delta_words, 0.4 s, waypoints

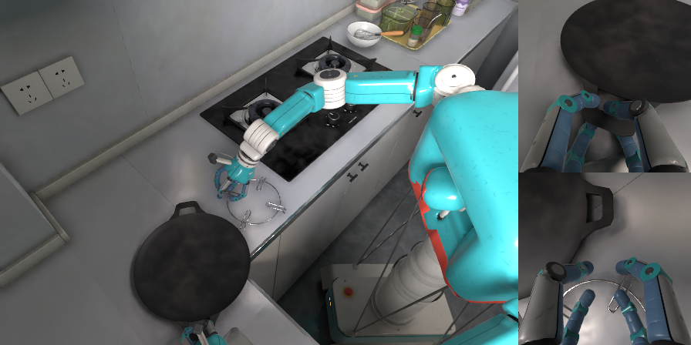R -83 834 585, -46 87 -18, 48 41 77, 40, tips 0 -27 123, 26 0 123, 0 26 123, -26 0 123. L -127 866 213, -44 60 66, 36 -56 75, 8, tips 0 7 120, 17 0 123, 0 -14 122, -15 0 122. Camera 884, 1 79 62, 100 -2 0

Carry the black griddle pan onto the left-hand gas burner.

R left 57 up 8 near 2 tipnear 3 ccw 18 tipleft 21 open 1t500500500i500500500m500500500r500500500 L right 0 tipright 1 close 8t501497499i483499492m504516490r512499494
